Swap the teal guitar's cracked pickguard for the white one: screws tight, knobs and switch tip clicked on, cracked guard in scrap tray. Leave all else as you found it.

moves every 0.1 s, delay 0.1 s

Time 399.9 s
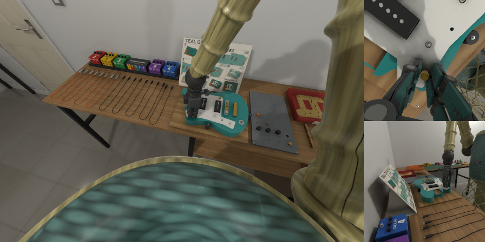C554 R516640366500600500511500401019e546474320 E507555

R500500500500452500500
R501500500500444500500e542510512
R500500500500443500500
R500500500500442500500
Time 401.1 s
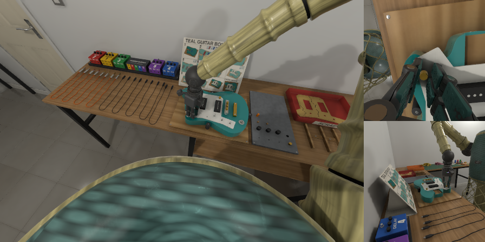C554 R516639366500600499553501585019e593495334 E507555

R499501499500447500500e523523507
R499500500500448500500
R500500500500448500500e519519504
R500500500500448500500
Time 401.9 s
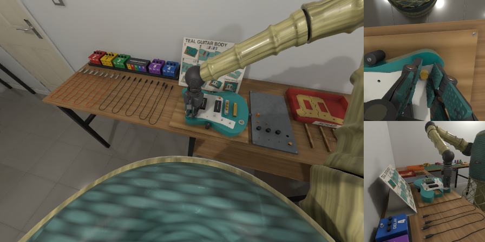C554 R516639366500600500413500549019e611513338 E507555

R500500500500449500500e511515502
R499499500500449500500
R500500500499450500500e509514502
R499500500500450500500
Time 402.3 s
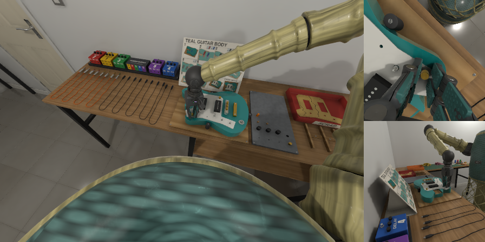C554 R516639366500600500404500474019e615519339 E507555

R500500500500450500500e508513502
R500500499500450500500
R500501500500458500481e507510501
R499500500500479500500
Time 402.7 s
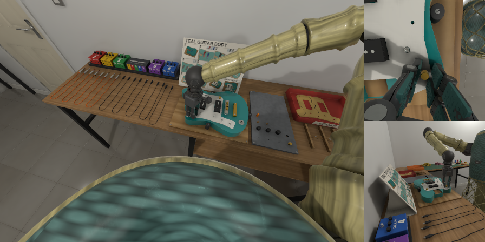C554 R516639366500600500448500415019e619525340 E507555

R499500500500504500500
R500499501500528500500e497494499
R500499501500544500500
R500499501500551500500e493487498
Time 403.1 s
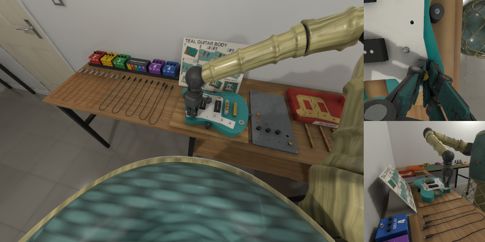C554 R516640366499600499434499425008e619525340 E507555

R500499500500552500500e493488498
R500499500500551500500e492488498
R500499500500551500500e491487498
R500499501500550500500e490486498
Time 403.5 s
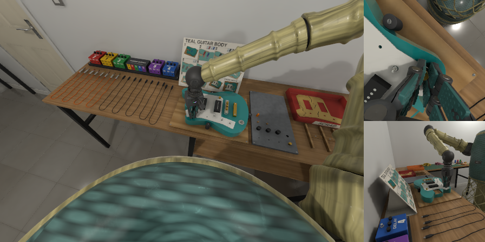C554 R516640365499600499400499493008e616520340 E507555

R500499501500550499500e489485498
R500499501500551499500
R500499501500552500500e487484497
R500499500500552500500
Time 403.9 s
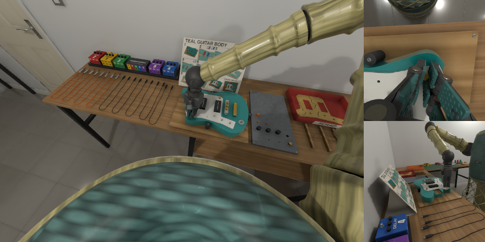C554 R516640366499600499424500565008e611513339 E507555

R500499501500552500500e485482496
R500499501500552499500e484483496
R500499501500552499500
R500499500500553500500e479479495
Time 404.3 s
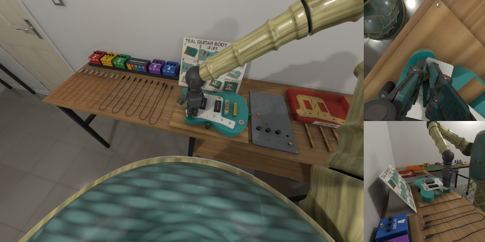C554 R516640366499600499493501600008e605506337 E507555

R500499500500554499500
R500499500500554499500e474477493
R500499500500555499500
R500499500500556499500e467475491
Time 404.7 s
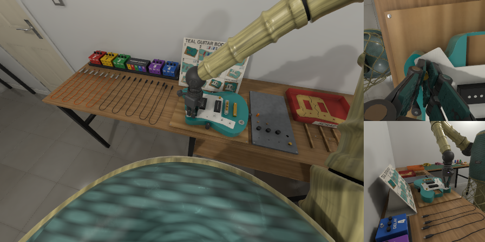C554 R516640366499600499569501573008e595496335 E507555

R500499500500557499500
R500499500500558499500e460475489
R500499500500558499500
R500499500500558499500
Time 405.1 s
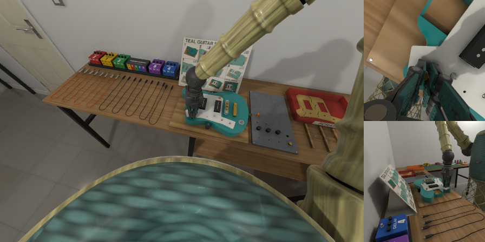C554 R516640366499600500600501493008e580486330 E507555

R500499500500557499500e456482487
R500499500500557499500
R500499500500557499500
R500499500500558499500e458489488
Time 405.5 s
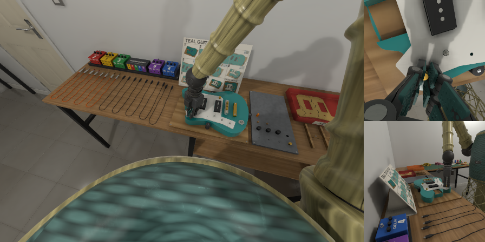C554 R515640366499600500558501419008e560478325 E507555

R500499500500545499500
R500499500500520499500
hold
R500499500500500500500
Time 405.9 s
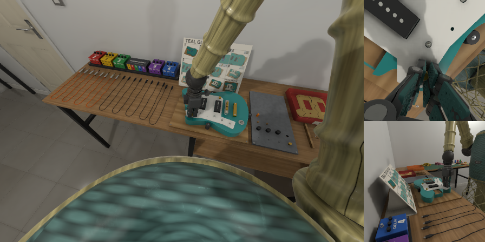C554 R516640366499600500510500401008e548475321 E507555

hold
hold
R500499500500500500511
hold
hold
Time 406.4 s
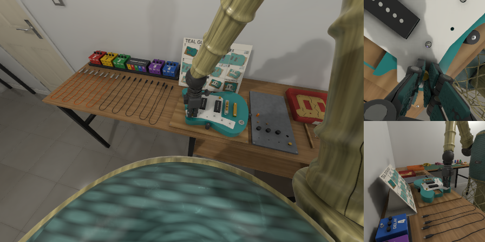C554 R516640366499600500510500401017e548475321 E507555

R500500500
R500500500500487500500
R500500500500463500500
R500500500500448500500e536509511
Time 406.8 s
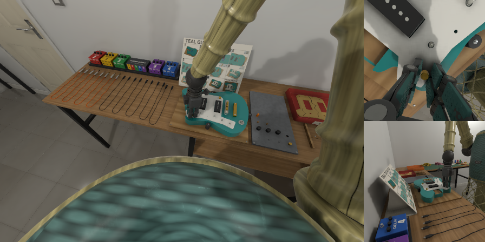C554 R516640366499600500526500403019e550475321 E507555

R500501500500443500500
R500500500500443500500e543515513
R500500500500443500500
R500500500500443500500e545521513
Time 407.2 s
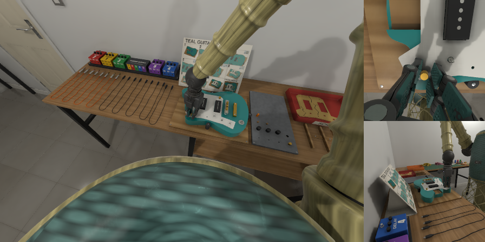C554 R516640366499600500591500458019e567480327 E507555

R500500500500442500500
R500500500500442500500e541525512
R499500500500443500500
R499500500500444500500e534525509
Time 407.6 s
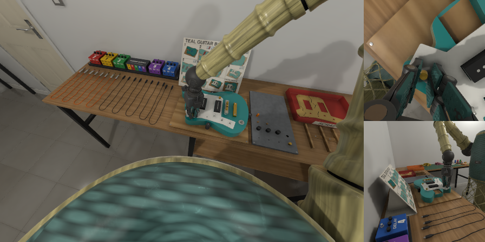C554 R516640366500600500590500544019e586490332 E507555

R499500500500445500500
R500500499500445500500e527524507
R499500499500446500500
R499500500500448500500e521521506
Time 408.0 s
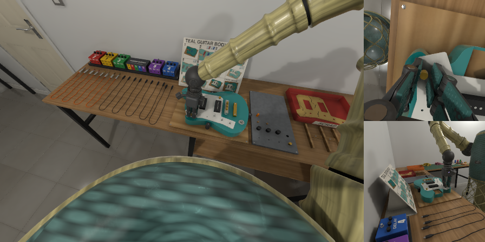C554 R516639366500600500527500596019e599500336 E507555

R499500500500448500500
R500501500500448500500e518520504
R500500500500448500500
R500500499499448500500e515518503
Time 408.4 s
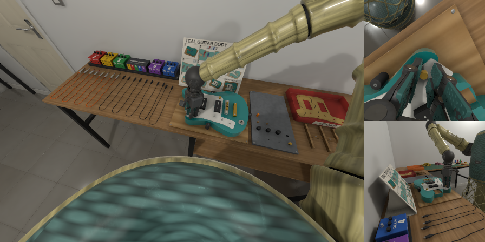C554 R516640366500600500449500586019e608509338 E507555

R499500499500448500500
R500500500500447500500e512516503
R500500500500448500500
R500500500500449500500e511514502
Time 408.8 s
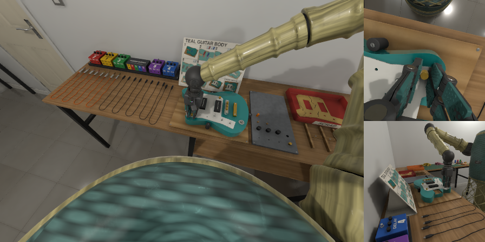C554 R516639366500600500403500523019e613516339 E507555

R500500500500450500500
R499500500500450500500e508514502
R499500500500450500500
R500501499500450500500e507514502
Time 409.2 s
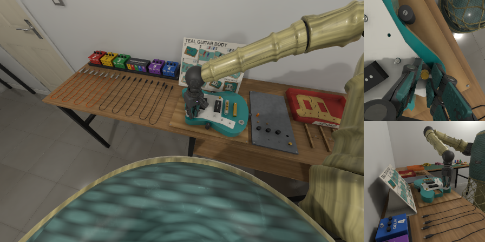C554 R516639366500600500414500449019e617522340 E507555

R500500500500451500481
R500500500500466500500
Re501505501
R499499500500514500500
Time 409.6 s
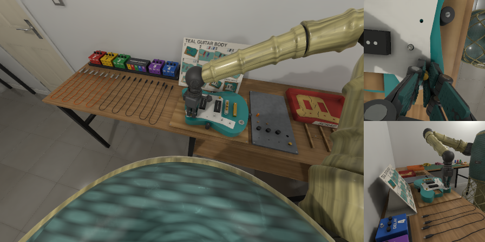C554 R516640365500600500457500410008e619526340 E507555

R500499500500537500500e496493499
R500499500500548500500
R500499501500550500500e493487498
R500499501500550500500e493489499
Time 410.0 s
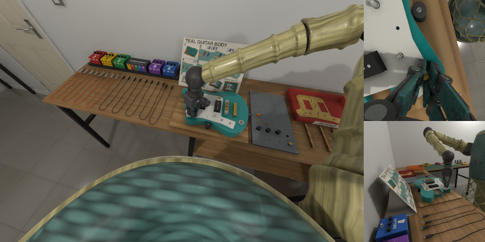C554 R516640366499600500416499446008e618524340 E507555

R500499501500550500500
R500499500500550500500e491487498
R500499500500551499500
R500499500500552500500e489485497
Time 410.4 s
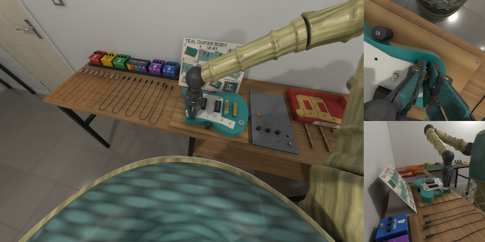C554 R516640365499600500402499520007e615519340 E507555

R500499500500553500500e490486497
R500499501500553500500
R500499501500552500500e486483497
R500499501500552499500e486484497
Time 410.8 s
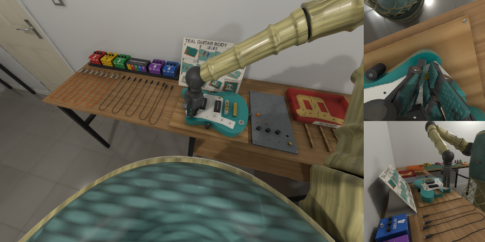C554 R516640366499600500446500584007e610512338 E507555

R500499501500553499500
R500499500500553500500e481480495
R500499500500552500500
R500499500500553499500e477480495
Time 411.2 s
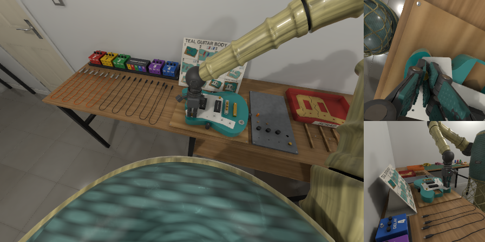C554 R516640366499600500524501597007e603504337 E507555

R500499500500555499500
R500499500500555500500
R500499500500555500500e468476491
R500499500500556499500
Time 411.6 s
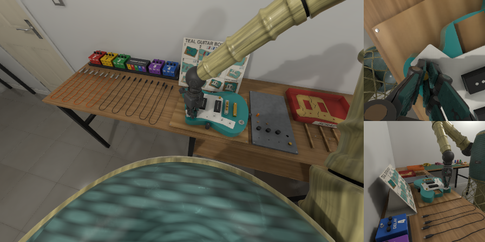C554 R516640366499600500588501548007e591494334 E507555

R500499500500557499500e461476490
R500499500500557499500
R500499500500557499500
R500499500500557499500e456482487
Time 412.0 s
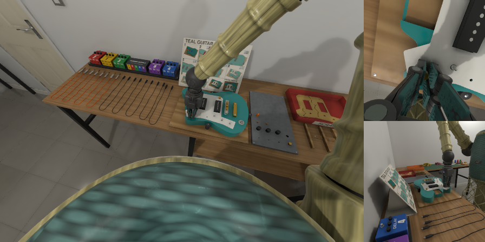C554 R516640366499600500593501463007e575484329 E507555

R500499500499558499500
R500499500499558499500
R500499500500554499500e459489488
R500499500500535499500
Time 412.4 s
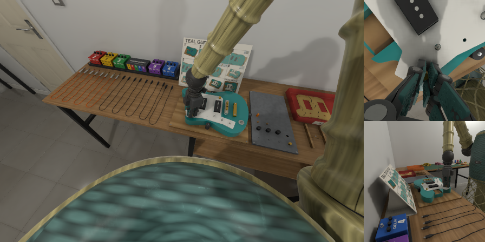C554 R516640366499600500531500405007e556477324 E507555

hold
R500499500500502499500
hold
R500499500500500499512
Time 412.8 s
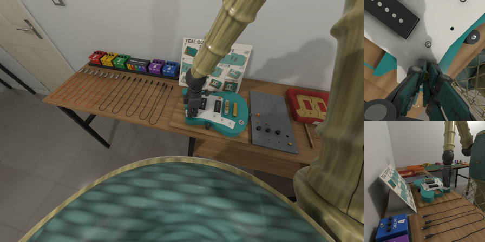C554 R516640366499600500510500400007e550475322 E507555

hold
hold
R500500500500499500500
R500500500500497500500
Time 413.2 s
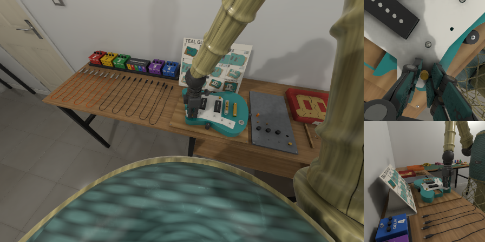C554 R516640366500600500510500400019e550475322 E507555

R500500500500478500500
R500500500500455500500e532508509
R500500500500444500500
R501500500500442500500e544515513
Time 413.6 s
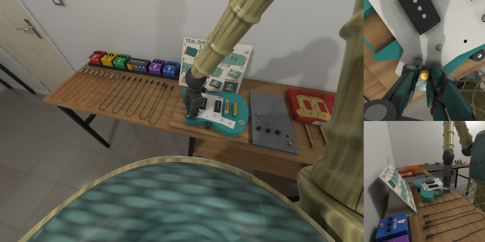C554 R516640366500600500553500415019e557477324 E507555

R500500499500442500500
R499500500500442500500e545521514
R499500500500442500500
R500501500500443500500e542525512
